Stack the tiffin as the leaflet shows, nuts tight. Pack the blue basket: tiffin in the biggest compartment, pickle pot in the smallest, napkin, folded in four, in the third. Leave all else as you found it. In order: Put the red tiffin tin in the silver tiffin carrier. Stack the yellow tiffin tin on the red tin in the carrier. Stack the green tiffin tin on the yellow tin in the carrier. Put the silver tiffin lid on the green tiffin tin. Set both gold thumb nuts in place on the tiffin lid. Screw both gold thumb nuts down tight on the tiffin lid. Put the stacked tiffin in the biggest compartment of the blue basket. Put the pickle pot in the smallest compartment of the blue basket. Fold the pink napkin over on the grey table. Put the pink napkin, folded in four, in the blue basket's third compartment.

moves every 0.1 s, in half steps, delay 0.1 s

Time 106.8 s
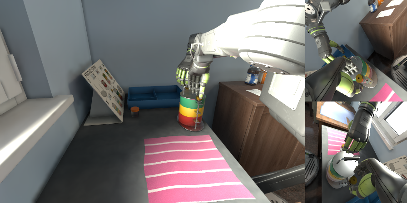C524 R545556435503600505448506415037t515521624i521573625m504573625r488573622l472575609e614514499 L549556399499600494492494401037t515480624i521427625m504427625r488427622l473424609e546496303

R503498499500422500500 L501498498500418500500
R503498499500422500500 L501498498500418500500e551416546
R500498500500420500500 L500498500500418500500
R500498500500412500500 L500498500500408500500e524468558
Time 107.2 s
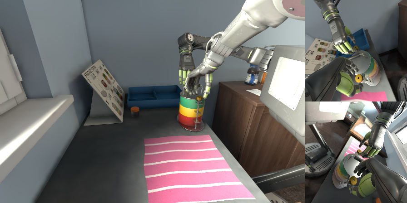C524 R545556436500600506504506400037t515521624i521573625m504573625r488573622l472575609e604516495 L549556399503600495549494413037t515480624i521427625m504427625r488427622l473424609e556478309

R500500500500398500500e429488453 L499498497500394500500
R500498500500390500500 L499498497500386500500
R500496500502386501500e435486445 L500496500499382502500e528488599
R500498500502386501500e447462444 L502498501499380502500e490532588
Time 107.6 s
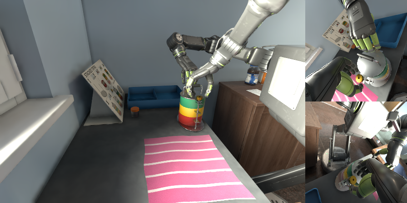C524 R545556436497600504570505428037t515521624i521573625m504573625r488573622l472575609e590515486 L549556399506600498595494470037t515480624i521427625m504427625r488427622l473424609e563470325

R499496497500386500500e464428441 L503498499498382499500e453574571
R499496497501416498500e481434456 L503500495498414499500e454574547
R501496498501460498500 L503500495498458499500
hold
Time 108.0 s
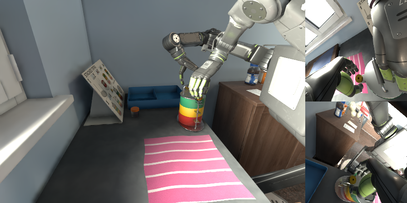C524 R544556436495600500600505497037t515521624i521573625m504573625r488573622l472575609e581504475 L548556400505600502588495546037t515480624i521427625m504427625r488427622l473424609e558481339

hold
R503500499i500499500m500499500r500498500l500499500 Lt500499500m500501500r500502500l500502500
R501506498501502503500t500510501i500489500m500489500r500489500l500490500e502496501 L501504498t500489500i500511500m500511500r500511500l500511500e490512498
R501512498t500503500i500498500m500499500r500495500l500495500e504492502 L501510498t500496500i500502500m500501500r500505500l500505500e484522497
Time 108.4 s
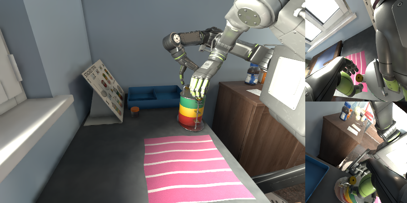C524 R545556436496600500600504501037t515521624i521573625m504573625r488573622l472575609e581504474 L549556400505600502586495551037t515479624i521427625m504427625r488427622l473425609e557482340

R503510499t500502500i500497500m500496500r500496500l500497500e504492500 L501512498t500497500i500503500m500503500r500504500l500503500e483522499
R503506499t500504500i500495500m500495500r500496500l500496500e503492499 L501508498t500496500i500505500m500505500r500503500l500504500e486520498
R501502498t500503500i500495500m500495500e501494498 Lt500496500i500505500m500505500e488516497
R501500498499508502500t500501500i500495500m500496500 L504500497501508498500t500496500i500505500m500505500e485520491
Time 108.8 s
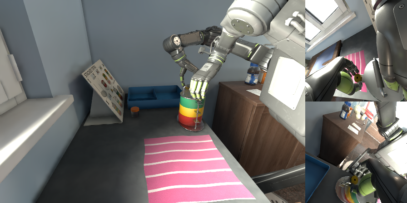C524 R545559436495600501600505500026t515526624i521567626m504567626r487566622l472568609e582502474 L549558400505600502586495551025t515473624i521433625m504433626r488434622l472432609e554486340

R502500496499548502500t500503499i500499499m500499499r500497500l500497500 L504500497503550499500t500497499i500501499m500501499r500504500l500504500e470532464
R504500497500592500500t501509498i500497499m500498499 L504500500503592499500t501492498i500504499m501502499
R502498496500614500500t501513496i499496498m500497498 L504500500503614499500t500488496i500507498m501503498e465534415
R502498496499618502500t502511497 L504498500502618501500
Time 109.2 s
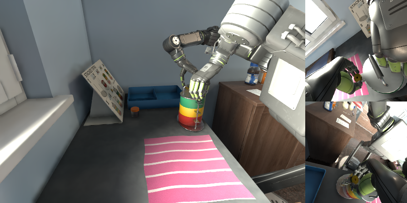C524 R545559436494600502594506466022t515528624i521564625m504565625r487561622l472563609e585502478 L549559400506600501598494518021t516471624i521435625m504435625r488439622l472438609e549491333

R503498495499618502500t501512497i499493498m501495498r500498500l500498500 L504498497502618501500t500488497i500507498m500505498r500501500l500501500
R503498495497616501500t501510498e577502552 L504498497503616499500e481544403
R502498496497606501500 L504498497503606499500
R502498496500598500500m500495499 L504498497502598501500
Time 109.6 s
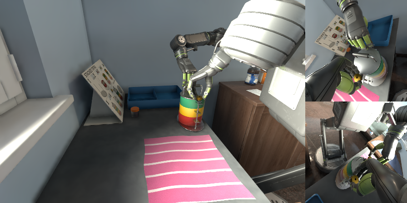C524 R545559436497600506535506406020t515529624i521564625m504565625r487559622l472561609e600504489 L549559400505600496577494437020t515471624i521436625m504435625r488440622l472439609e543500312

R502498496500594500500e566490524 L503498499502594501500
R499498497499592502500 L503498499503592499500
R499498497499590502500 L502498496503592499500
R501498498497582501500e542478504 L501498498502586501500
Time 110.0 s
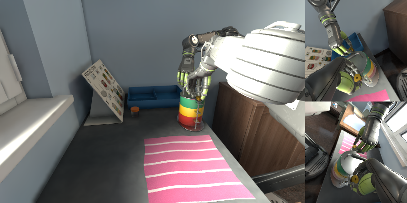C524 R545559436501600506465506407020t515529624i521564625m504565625r487559622l472561609e614502495 L549559399502600494518494402020t515471624i521436625m503435625r488441622l472439609e541510303

R501498498498578499500 L503498499502578501500
R501498498500574500500 L503496499502576501500
R502498496500574500500e507484494 L501496498502576501500
R501498498500576500500e493506501 L501496498502576501500
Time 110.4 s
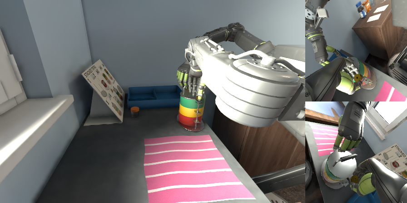C524 R545559436504600504419505442020t515529624i521564625m504565626r487559622l472561609e621496495 L549559399499600495459495409020t516471624i521436625m503436625r488441622l472439609e539520306

R500498500500578500500e479516503 L503496499502576501500
R502498501500582500500e461516495 L501496498502584501500
R500498500500594500500e439510485 L502496496499594502500
R500498500500604500500 L502496496499604502500
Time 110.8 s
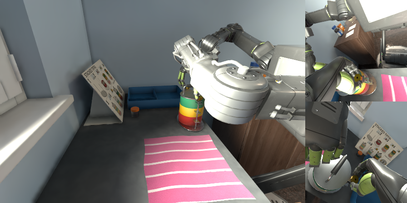C524 R544559436505600501400505495020t515529624i521564625m504565626r487559622l472561609e617498495 L549559399497600498416496446020t516471624i521436625m503436625r488441622l472439609e538525318

R500498500500612500500 L501498498501612503500e516462589
R502498501500598500500 L502496496502598501500e519438573
R503496499500554500500 L502496496499554502500
R503496499500518500500 L504496497497518501500t498488496i499507498m501504499
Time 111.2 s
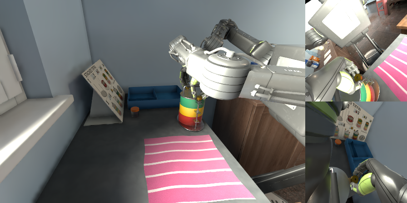C524 R544559436503600497424505565020t515529624i521564625m504565626r487559622l472561609e601492485 L549559399496600502402496518020t517471624i522436625m503436625r488441622l472439609e541519335

hold
hold
Rt500510497i500494498 Lt498489497i499506498m500504499
Rt500505499i500497499m500498499 Lt500495499i500503499m500502499
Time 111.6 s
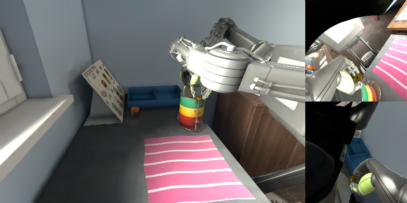C524 R544559436503600496429505571020t515529624i521564625m504565626r487559622l472561609e600491484 L549559399497600502403496525020t516471624i521436625m504435625r488441622l472439609e542518337

Rt500499500i500501500m500501500 Lt501500500i500499500m500499500
Rt500497500i500503500m500503500r500503500l500503500 Lt501502500i500497500m500497500r500497500l500497500
Rt500496500i500504500m500505500r500505500l500505500 L501496498t500504500i500495500m500495500r500495500l500495500
Rt500492500i500508500m500508500r500512500l499513500 Lt499508500i500492500m500492500r500487500l500487500
Rt500494500m500506500l500510500 Li500495500m500494500r500490500
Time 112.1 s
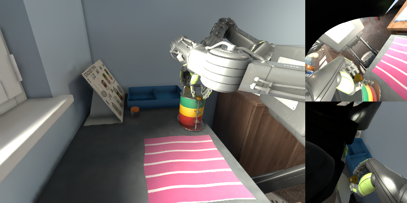C524 R544559436503600496429505571026t515526624i521567625m503568626r487561622l472564609e600491484 L549559399496600501403496525026t516474624i521433625m504432626r488438622l472437609e542517337

Ri500504500r500509500l501509500 Lt499504500i500497500r500492500l500491500
Rt500499500
hold
R502496496500498500500
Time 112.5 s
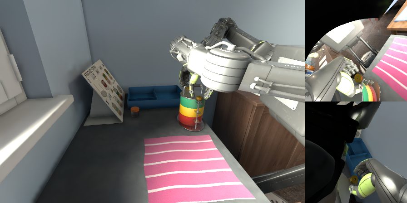C524 R544559436503600496429505571038t515520624i521573625m503573626r487573622l473575610e600491484 L549559399496600501403496525038t515480624i521427625m504427626r488427622l472425609e542517337

R502492496500464500500 L504494497499466502500
R503488495500418500500 L504488497497418505500e488488437
R504488495500396500500 L504486497498396504500e488482413
R504488495500396500500 L504488497501396503500e492482413
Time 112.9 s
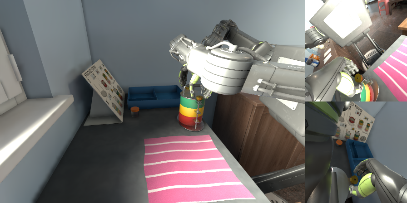C524 R544558435505600498412505548038t515520624i521573625m503574626r487573622l473576610e605495489 L549558399494600499400494498038t515480624i521427625m504427626r488427622l472424609e540516331

R504490495500402500500 L503492499502400501500e499480418
R502494496499406502500 L501494498502404501500e505472423
R501498498499408502500 L501496498502410501500
R502498501500408500500 L503498499503410499500
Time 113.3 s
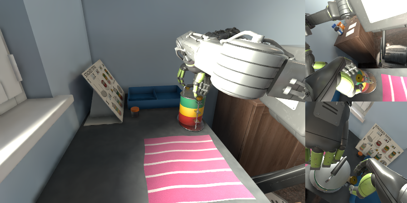C524 R545556435505600502403506477038t515520624i521573625m503574626r487573622l473576610e618504497 L549556399494600495428493431038t515480624i521427625m504427626r488427622l472424609e540511313

R503496499500410500500e490538507 L503498499501410498500e521442455
R503498499500410500500 L501498498500410500500
R504500502500412500500 L501498498502414501500e541404493
R503498499499416502500 L503498499502416501500
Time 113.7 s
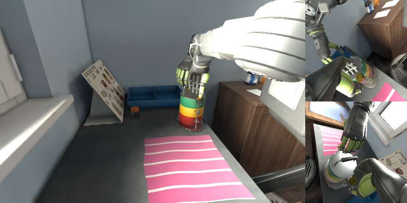C524 R545556436504600504438506421038t515520624i521573625m503574626r487573622l473576610e616512499 L549556399498600494486493401038t515480624i521427625m504427626r488427622l472424609e544499304

R504496497499418502500 L503498499500418500500
R503498499502418501500 L501498498500418500500e552414544
R500498500502420501500 L499498497502418501500
R500498500502414501500 L501498498502412501500e529462556
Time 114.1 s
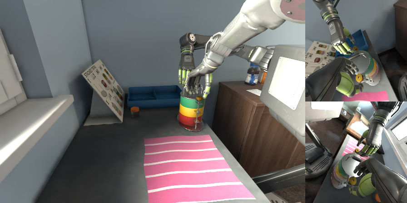C524 R545556436500600505495505400038t515520624i521573625m503574626r487573622l473576610e607513496 L549556399501600494545494411038t515480624i521427625m504427626r488427622l472424609e555479309

R501498498502400501500 L500498500500398500500e518482570
R501498498501388498500 L498498499502386501500
R500498500501382498500e425492443 L498498499501382503500
R500498500502382501500e438484444 L501498498501382503500e506514591
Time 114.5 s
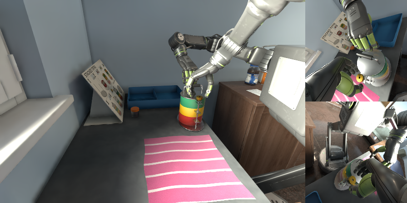C524 R545556436497600504563505422038t515520624i521573625m503574626r487573622l473576610e592514487 L549556399504600498593495464038t515480624i521427625m504427626r488427622l472424609e562472323

R501496498502382501500e454456443 L503496499500382500500e461564574
R499498497502402501500e472440451 L504498497501400498500e448582555
R498496499502446501500 L503500495500446500500
L504500497500484500500
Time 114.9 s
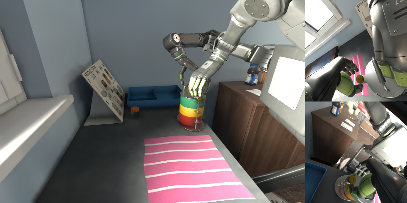C524 R544556436494600500600506494038t515520624i521573625m503574626r487573622l473576610e581506476 L548556400503600502590496544038t515480624i521427625m504427626r488427622l472424609e558481339

hold
hold
hold
R500500496
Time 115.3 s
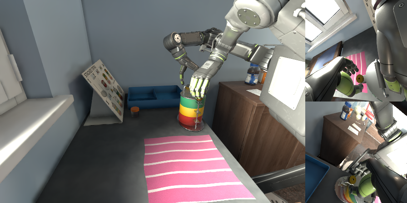C524 R545556436494600500600506501038t515520624i521573625m503574626r487573622l473576610e581505475 L549556400503600502586496550038t515480624i521427625m504427626r488427622l472424609e557482340

R500500496 L500500496
L500500496
hold
hold
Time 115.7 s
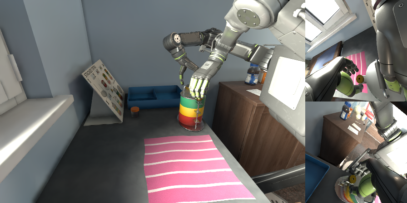C524 R544556436494600500600506501038t515520624i521573625m503574626r487573622l473576610e581505475 L548556399503600502586496550038t515480624i521427625m504427626r488427622l472424609e557482340

R502502501501500498500t500504500i500497500m501496499r500495500l500498500e499494497 L502504501501500498500t500496500i500503500m500504500r500505500l500504500e490516502
R501508503499500497500t500506500i500494500m501494499l500494500e502490496 L503508504t500494500i500506500m500506500r500506500l500506500e485526504
R500508500t500505499i500498500m500498499r500495500l500494500e502490496 L501510503501498498500t500494499i500502499m500502499l500506500e485526504
R503506499t500503500i500497500m500496500r500495499l500497500e501492498 L502506501t500496500i500504500m500505500r500505499l501504500e488520503
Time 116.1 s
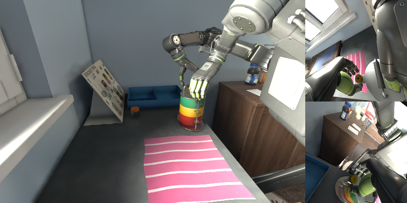C524 R544558436495600500600505501030t515524624i521569625m504569625r487569622l473572610e581504475 L548558400504600503586495550029t515476624i521431625m504431626r488431622l472429609e555485340

Rt500503500i500496500m500496500r500494500l500495500 L503502499500500500500t500497500i500504500m500505500r500505500l501505500e488518501
R503500499500508500500l500495500 L502500496500508500500i500503500r500504500l500505500e484522492
R504498497502548501500t500503500i500496500m500496500l500495500 L502500496500548500500t500502500i500504500m500504500e470534466
R502498496502592501500t500503500i500496500m500501500 L503500499500592500500t500498499i499500500m500501499r500503500l500504500
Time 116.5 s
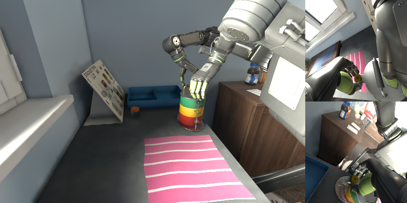C524 R545559437495600500600505495024t515527624i521566625m504566625r487563622l473566610e582503475 L548559400505600502589495545023t515473624i521435625m504435626r488437622l472435609e552489340

R502498496500614500500t500502500i500499500m500501500r500498500l500497500 L503498499503614499500t500492498i500502499m500501499e466530413
R504498495500616500500t501506499i499497499m500499500 L505498498503616499500t501487498i500504499m501503499
R503498495500616500500t501507498i499496498m500498499 L504498495503616499500t500488497i500505499
R503498495500616500500t501504499i499498499m500499500e577502552 L503498495502616501500i500506499m500504499r500501500
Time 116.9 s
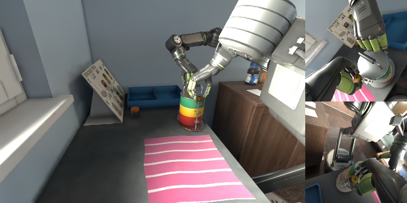C524 R545559437497600505564505423022t515528624i521565625m504566625r487561622l472563610e591504484 L549559400506600498594494465021t517471624i521435625m504435625r488439622l472438609e545496323

R501498494500608500500t501506499i500496500m500498500r500498500l500499500 L503498495502610501500t498489497i500507498m500506498r500502500l500501500
R501498494500600500500t501507499i500495500 L502498496501600498500e492542437
R501498494500594500500t501509498i500495499 L500498496501594498500
R501498494501590503500m500498499e561490520 L500498496503592499500
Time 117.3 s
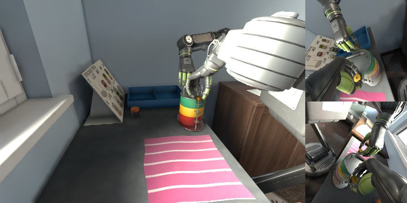C524 R545559436502600506491506401021t515528624i522564626m504565625r487559622l472562610e607504493 L550559400502600494542494409020t517471624i522436625m504436625r488441622l472439609e542505306

R501500494500590500500t502511497 L500496496503590499500
R500498496500586500500t503512496i499495498e544476505 L500496496501586498500e489560510
R500498496500582500500t503514496m500498499 L499496497501584498500
R498498495500580500500i499494498m500497499 L499496497502582496500
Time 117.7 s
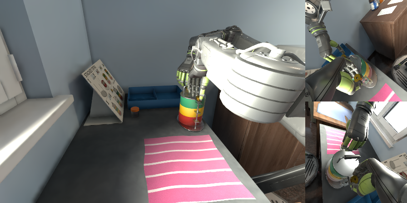C524 R545559436504600504432506427021t515529624i521564625m504565625r487559622l472562610e618501496 L549559399498600494478494403020t517471624i522436625m504436625r488441622l472439609e540517303

R500498496500578500500t503513497e506478492 L501496498501578498500
R500498496502578501500e490500498 L501496498501578498500
R499498497503578499500e471510495 L501496498501578498500
R498498499503586499500e453514491 L501496498501586498500
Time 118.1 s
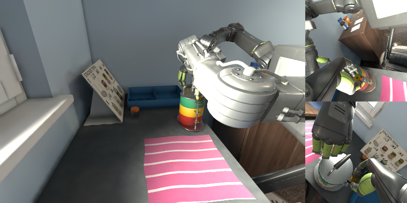C524 R545559435505600501403506475020t514529624i521564625m504565625r487559622l472562610e620497495 L549559399496600496428495431020t517471624i522436625m504436625r488441622l472439609e538524312

R498498499503598499500e433512482 L498496499500596500500t497489497
R498498499503606499500 L500496500500606500500e510478595
R497498501503614499500 L500496500500612500500e518444594
R498496499504588502500e431468450 L500496500499586497500e519446568
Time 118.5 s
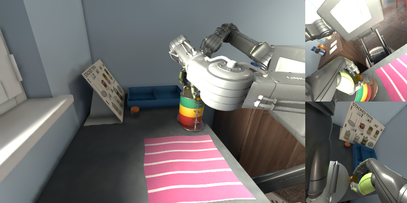C524 R544559435506600497411506546020t515530624i521565625m504565625r487559622l472562610e608498491 L548559398494600500400494497020t517471624i522436625m504436625r488441622l472439609e539524328

R498498499504542502500 L502494501499540497500
L504496502500510500500
hold
Rt502511497 Lt497490497
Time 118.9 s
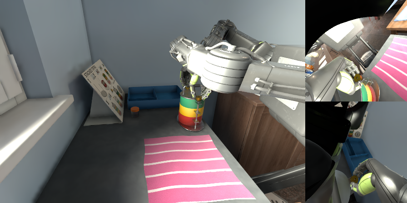C524 R544559435503600496428505569020t515530624i521565625m504565625r487559622l472562610e599494485 L548559398495600502403495525020t516471624i522436625m504436626r488441622l472439609e542518336

Rt501505499i500497500m500498500 Lt498495499i500503499m500503499
Rt500499500i500501500m500501500 Lt500501500i500499500m500499500
R501496498t500498500i500502500m500503500r500503500l500503500 L502494501t500502500i500498500m500498500r500497500l500497500
Rt500496500i500505500m500505500r500505500l500505500 Lt500504500i500496500m500496500r500495500l500495500
Rt500493500i500508500m500507500r500513500l500510500 Lt499507500i500492500m500491500r500487500l500490500
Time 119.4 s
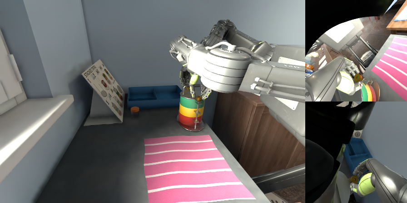C524 R544558435504600496428505569025t514527624i521566625m503567625r487561622l472564610e599494485 L548559399495600502403495525024t517473624i522433625m504434626r488440622l472437609e542517336

Ri500506500m500505500r500512500l500510500 Li499493500m500493500r500490500l500489500
Ri500503500l500508500 Lt499504500i499497500r500491500l500491500
hold
hold
